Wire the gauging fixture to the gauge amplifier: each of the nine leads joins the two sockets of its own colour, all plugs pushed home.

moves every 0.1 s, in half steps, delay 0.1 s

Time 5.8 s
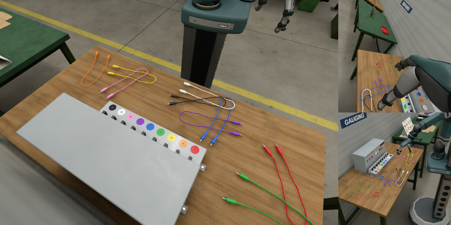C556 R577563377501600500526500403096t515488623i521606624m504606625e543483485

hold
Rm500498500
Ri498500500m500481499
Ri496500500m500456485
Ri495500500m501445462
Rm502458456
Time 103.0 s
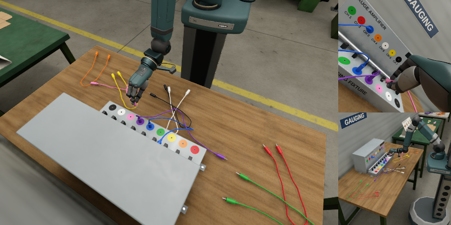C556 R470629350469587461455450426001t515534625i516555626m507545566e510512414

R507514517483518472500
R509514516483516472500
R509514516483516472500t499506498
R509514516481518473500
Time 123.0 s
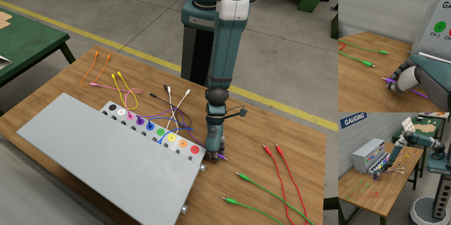C556 R553655305540588474445500416005t516533625i515561625m506543574e546535390

hold
Rt499502499i500498499
Rm500500498
R500504500499502498500m500500497
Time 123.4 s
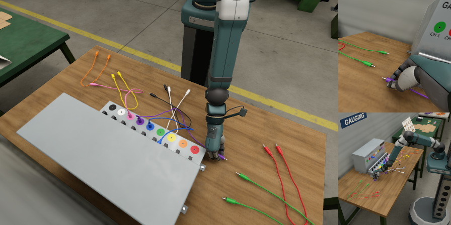C556 R553655305540588474445500416002t516535625i516559626m506543574e546535390

R511504509493508490500
R524506517486514481500m500500498
R529508520481516474500
R529510518481518473500
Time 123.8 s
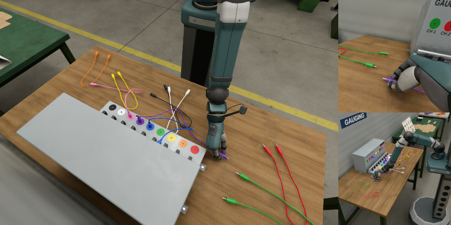C556 R555655306544584468441500419001t516535624i516560625m506544572e547535389

R524510516479516473500
R519510515477514474500
R512510513477514474500
R509510510478512476500
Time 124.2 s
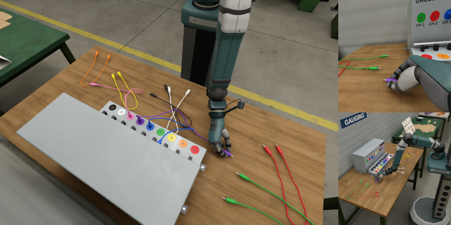C556 R561656309554566448431500427001t516536624i516560625m506544571e549540388

R506508506484508484500
R503506503
hold
hold
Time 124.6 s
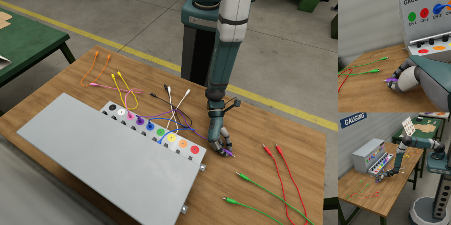C556 R561656310558556440428500430001t516536624i515561626m506544571e550545386

hold
hold
hold
hold
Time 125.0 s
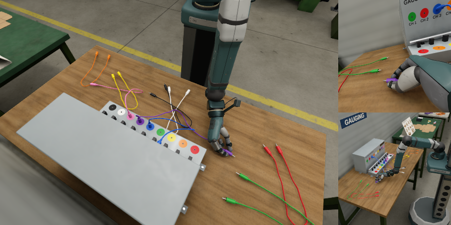C556 R561656310558556440428500430001t516536624i515561626m506544571e550545386

hold
hold
hold
hold
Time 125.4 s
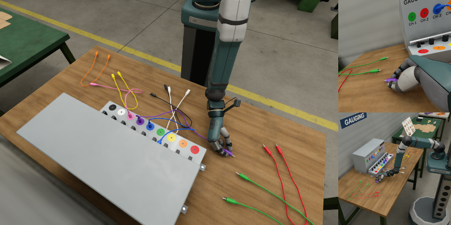C556 R561656310558556440428500430001t516536624i515561626m506544571e550545386

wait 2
Rt500501500i501494499m500500499
R501502502t500505499i501490497m500500498
R498498507t500510497i502486495m500500497
R492490515500502500500t500511496m500500497
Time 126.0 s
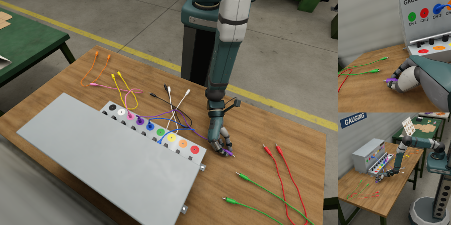C556 R561656310558556440428500430001t516536624i516560626m506544571e550545386

R484478524500504500500t501513496m500500497
R477468528t501511497i501490497m500500497
R473464534500506500500t501506498i501494498m500500497
R472462538499506498500t501505499i501495499
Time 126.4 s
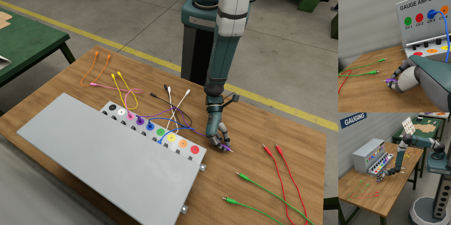C556 R559652314556556439427500432000t515536624i516558625m506544567e548540388

R473460540500506500500
R472460538500506500500
R470462539500506500500
R471462541500506500500
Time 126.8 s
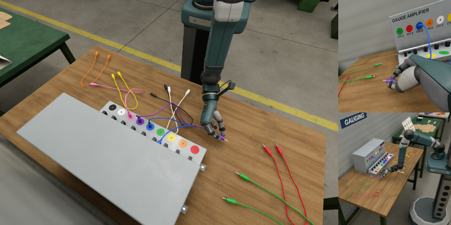C556 R552644322554556437424500435001t515535624i516558625m507544565e545531391

R471462541501508497500
R466462540504510492500
R461462542505514490500
R451464545507518487500
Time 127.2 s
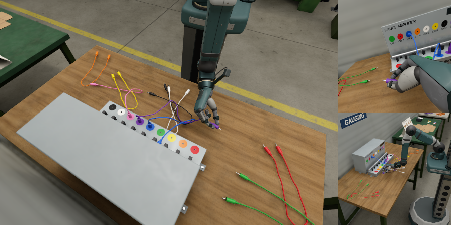C556 R546636330551555435420502440001t515535624i516558625m507544565e542522396

R442466550508522485500
R434468550509524482500t501506498
R428468552509526482500t502507498i501494498
R426468553507528483500t502508497i501492497m500501499
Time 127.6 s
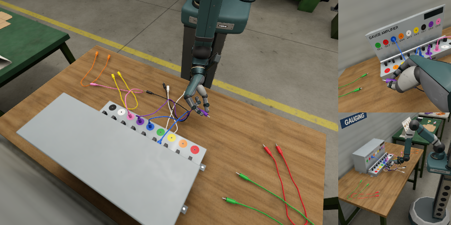C556 R535629340547554430413514452001t515535624i516558625m507544565e536512404

R425468555507528483500t501507498i500493498
R426468553507530483500t501508497i501493497
R426468551507530483500t501510497i501491497m500500499
R425468547505530484500t501511497i502490496
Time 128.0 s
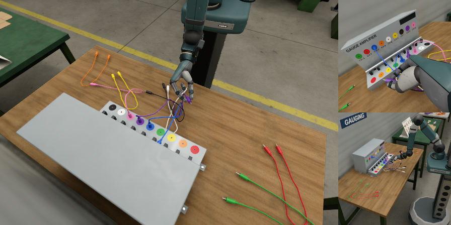C556 R519622351539552424408527472001t516535624i516558625m507545564e530503415

R419470536505532484500t501512496i502489496
R415474523505532484500i502488496
R411478503503530484500t501512496
R407482490503530484500
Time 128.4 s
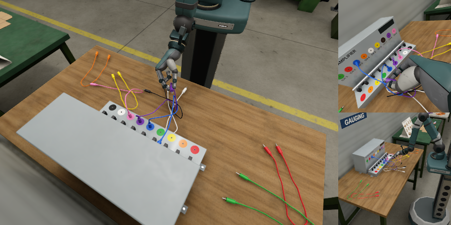C556 R503616358527551418408539494001t516536624i516558625m507545563e527495426

R404482480503528484500
R400482477503528484500
R400482475503528484500
R400482475502526485500
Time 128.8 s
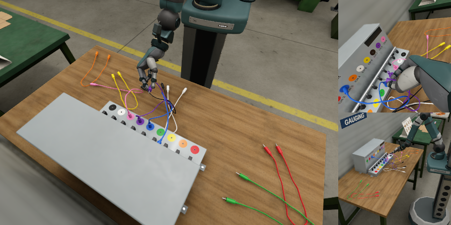C556 R484612354517550415414550513000t516536624i516558625m507545563e522495430

R402482476502526485500
R402484476502526485500
R406488475502524485500
R414496475502522485500
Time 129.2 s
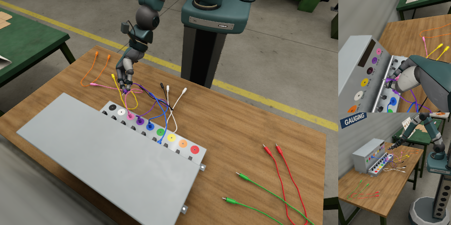C556 R464608348507550413425559528000t516536624i516558625m507545563e517497429

R429508474502520485500
R443520472502518485500
R461532470500514487500
R474538472501510491500
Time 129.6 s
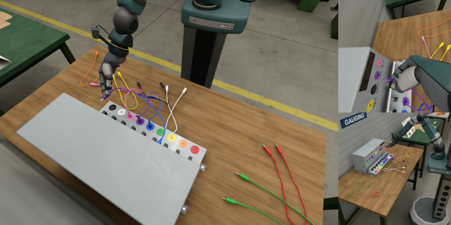C556 R449610342500550414437567539000t516536624i516558625m507545563e510503425

R485534478500504494500
R491524484499502498500t500508498i501492497
R496512493t500504499i501495498
R497504499m500500501
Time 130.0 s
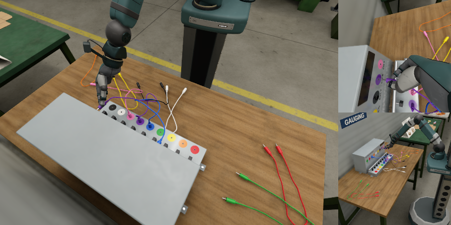C556 R445617337498551414442570542001t516536624i516558625m507545563e506510420

hold
R500500500
hold
hold
R495498491506490505500
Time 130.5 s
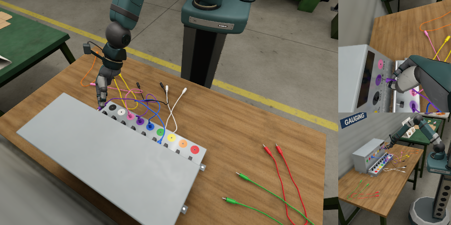C556 R445617337498550414442570542002t516535624i516558625m507545564e506511419

R489498485509480510500
R489500485507484508500i500495499m500500501
R493500490
R495500491501498502500
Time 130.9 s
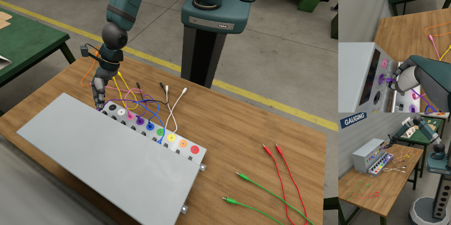C556 R443617335503554416435565539002t516535624i516558625m507545564e505512419

R496500493
R498500494
hold
hold
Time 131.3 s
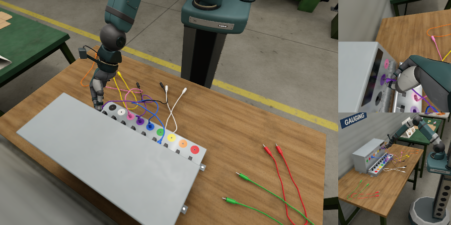C556 R442617334504555416434564539002t516535624i516558625m507545565e504513418

Rm500499501
hold
R497500497t501508498i501491497
R496498493500500500500t501512496i502488495m500501499
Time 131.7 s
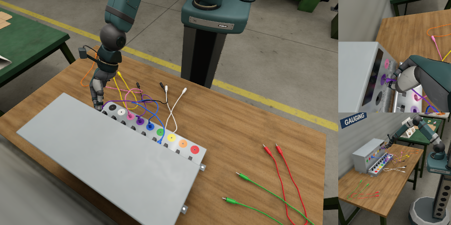C556 R443617333504554416434565539001t516535624i516558625m507544565e505513418

R494498489t502514496i503486495m500501498
R496498487t503516495i503485494
R496498487t503517494i503484494m500500498
Ri502483493
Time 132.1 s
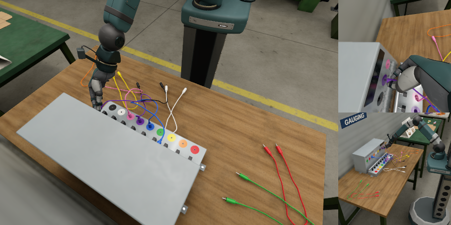C556 R442617333504555416434565539000t515537624i517558625m507545564e504514417

Rt503516494
hold
hold
R502504499492506501500t502511496i502488496
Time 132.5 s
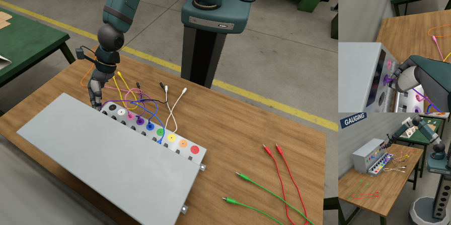C556 R442617332504555416434565539000t515537624i516558625m507545563e504514417

R506506505484512501500t501503499i501496499
R508510506480514502500t500499500i500501500
R508510506480514502500i500501500
R509510508479514500500
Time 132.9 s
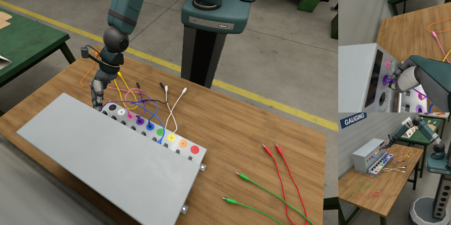C556 R442617332498547412436568537002t516535624i516559625m507545563e505513417

R509510508481512500500
R508508506487508500500
Rt498501499
Rt498502499
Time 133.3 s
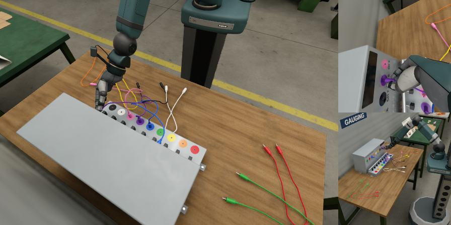C556 R443618333490535407439572533003t517534625i516560625m507545563e505514417

Rt498506499i500496499m499499511
Rt501518494i503484494m499499509
Rt502529487i505473487m500500504
Rt503532484i506470484m500500497
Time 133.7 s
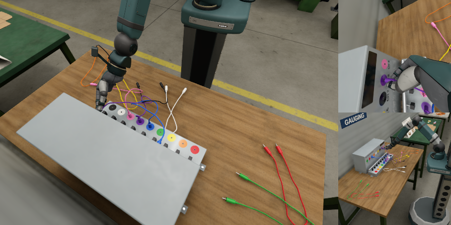C556 R443618333490534407439572533000t516535624i516559625m506543570e505514417

Rt503531485i505471485
R500500500m500500497
R499498496m500500497
R497496490m500500497
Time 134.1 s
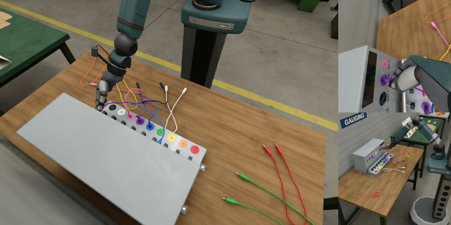C556 R443618333490534407439572533000t517537624i516557625m506543567e505514417

R496494487t502524489i504477489m500500497
R495494483
R492494482t503526488i505473487m500501498
R493494479t504528486i505469484
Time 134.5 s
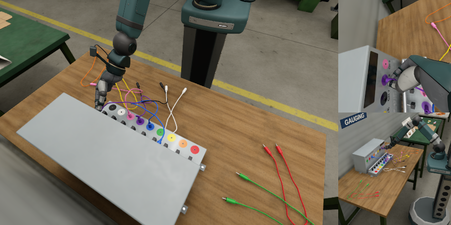C556 R443618332490535407440572534000t515538623i517559625m506544564e505514417

R493494477499498503500m500501499
R493496477t505529486i506470485
R493500477
R493500477
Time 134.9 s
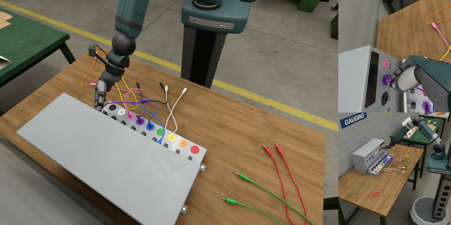C556 R443617332491536407439572534000t514539623i516559625m506545563e505514416

hold
hold
R494498481
R495496483
R493494479
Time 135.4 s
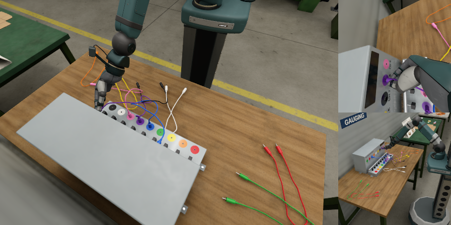C556 R443618332491536407439572534000t514539623i516559625m506545563e505514416

R492492475
R492496473
hold
R490498476
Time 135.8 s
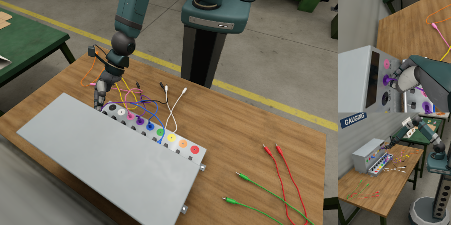C556 R442617332491536407439572534000t514539623i516559625m506545563e505514416

hold
R491498478
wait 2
R491496480498500501500
R494494481
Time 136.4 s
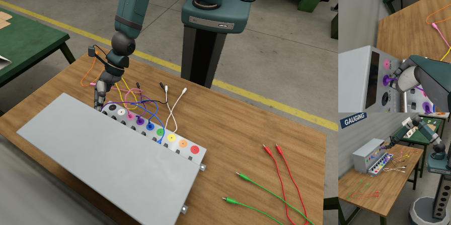C556 R442617332491536407439572534000t514539623i516559625m506545563e504515416

R493492479
R490490476
R490494474
R493500477
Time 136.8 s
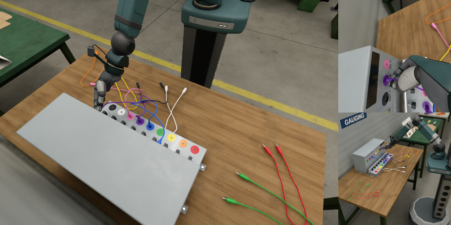C556 R442617332491536407440572534000t514539623i516559625m506545563e505514417

hold
R492500482
hold
hold
R497500490t503522491i504477490
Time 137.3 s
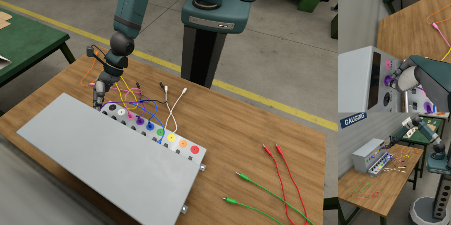C556 R442617331491536407440572534000t514538623i516559625m506545563e504515416

R499500498t501508497i501492497
R499500498t500499500i500501500
R499498498498500501500t499497500i499503500
R497494505t499496500i499505500
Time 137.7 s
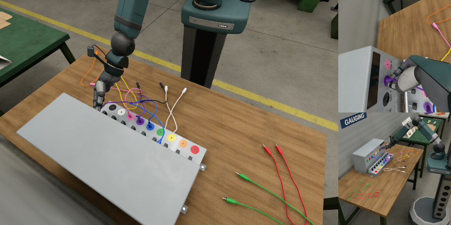C556 R442617331490535407439572534002t515536624i516560625m506545563e505514417

R498490513498502501500t500500499i499500500
R500484527t500492500i499507500m500500502
R506476538500504500500t500491500i500505500m500499505
R515466548t500492501i500505500m500497506
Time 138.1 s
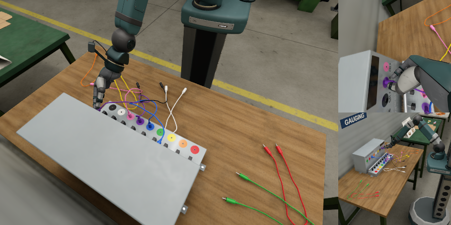C556 R442615335489535407440572534009t514531623i515565625m506545564e505512418

R525462551500502500500t501496501m500499507
R529464545t501498501
R525472534m500501504
R514486519
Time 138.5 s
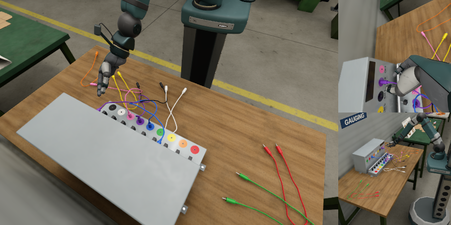C556 R446608344487534407440572535016t515525624i515569625m506543570e510503425

R504496507m500500502
Rm500500502
hold
R502498499500500500500
R500492500e500492500
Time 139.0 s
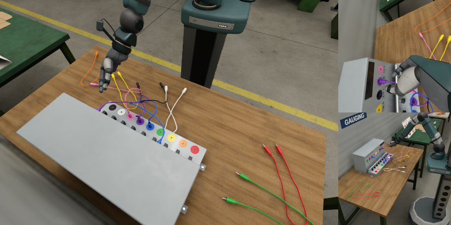C556 R448606347487535407440572535016t515525625i515569625m507543574e511501428

R500480500e500480500
R500464500e500466500
R500452500e503456503
R500448500e503452503
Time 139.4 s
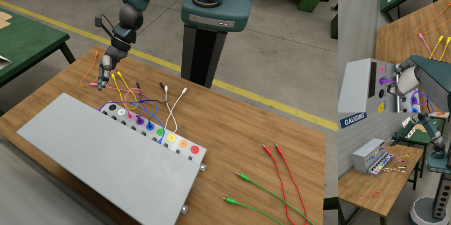C556 R448602347487535407440572535016t515525625i515569625m507543574e511497428

R500450500e503454501
R500454500e500456500
R500458500e499458498
R500458500e500456500
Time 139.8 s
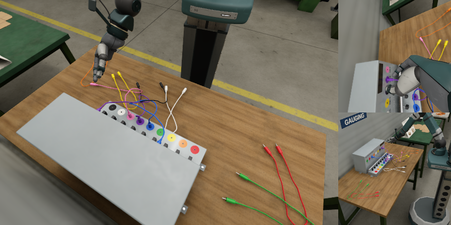C556 R448592347487535407440572535016t515525625i515569625m507543574e512487428

R500458500e499458498
R500456500e500456500
R500456500e500456500
R500460500e499458498
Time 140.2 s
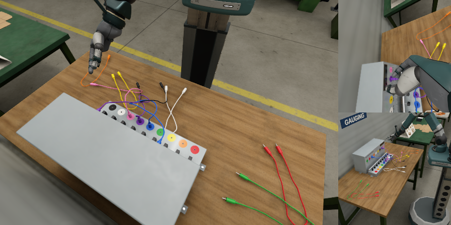C556 R448583347487535407440572535016t515525625i515569625m507543574e512478428

R500470500e496464493
R500484500e496478493
hold
hold
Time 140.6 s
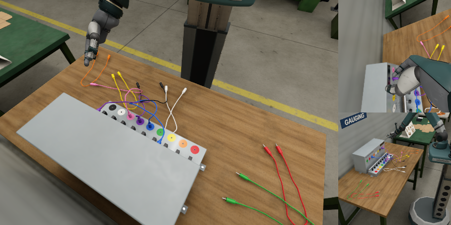C556 R448576347487535407440572535016t515525625i515569625m507543574e511471427

hold
hold
R501490496t500503500i500499500
R506480492500498500500t500505499i500497499
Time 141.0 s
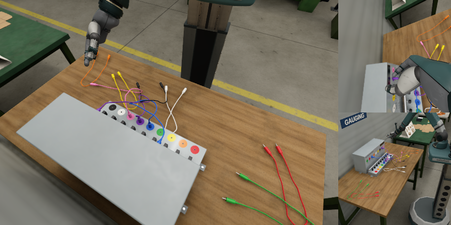C556 R448576347487535407440572535016t515525625i515569625m507543574e511471428

R518476503503494503500t501513497i501489497m500500498
R531478519506490506500t500504499i500497500m500501500
R547482542508484512500t501509498i501492499m500500498
R560490559511480515500t500497501i500503501m500500501
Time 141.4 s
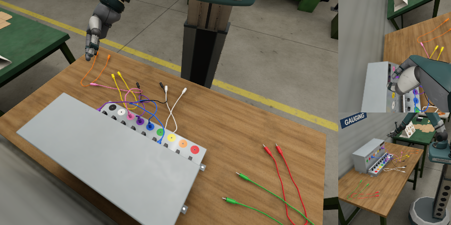C556 R451572348490536407437570534004t516534623i516562624m507543573e514468430

R567502567514476519500t499494501i499504501
R565512566515476520500t499492502
R557530560515476520500
R550550553515476520500
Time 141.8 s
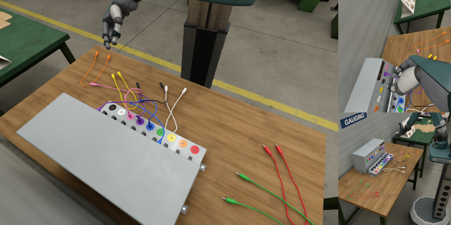C556 R464572361499544410424558529010t515529624i515565625m507543574e521462438

R542570546517476520500
R535584539517476520500
R532590536517476520500
R532592536515476520500
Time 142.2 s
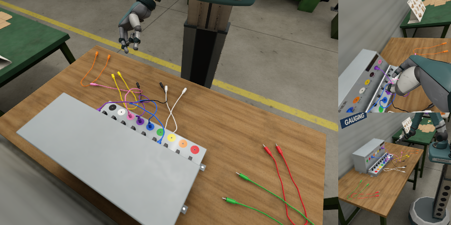C556 R473586371507554416412543521013t515527625i515566625m507543574e517465434

R532590536515476522500
R532590536517476522500
R532592534517476520500
R532592534517476520500
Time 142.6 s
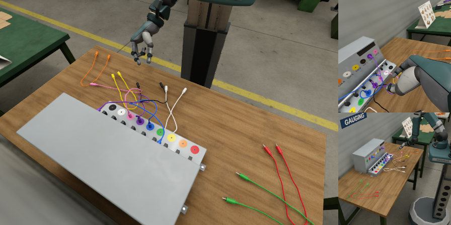C556 R480605379512565425404527508013t515527625i515566625m507543574e506478422

R532592536515476520500
R532590536515476522500
R529588533515476520500
R526584528515478520500
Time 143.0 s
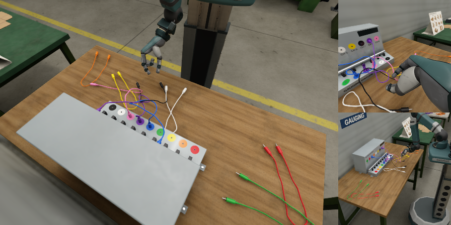C556 R487625386513575435401512494013t515527625i515566625m507543574e497497412

R519576519514480517500
R512564511510486512500
R506548505506492506500
R503532501503496503500
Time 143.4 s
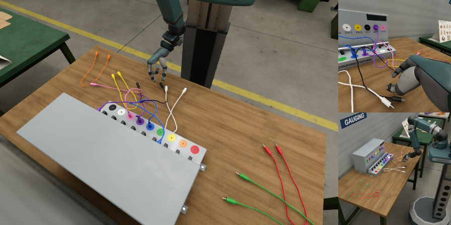C556 R491641391512582445402501480013t515527625i515566625m507543574e493516407

R500516500
R500506500
R500500500500500500500
R500500500
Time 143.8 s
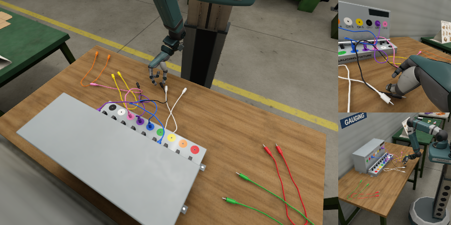C556 R491645391512583446402500478013t515527625i515566625m507543574e492521406

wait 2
R507504510t500501500
R517508520496502499500
R528514529493504498500
R534518535493504498500
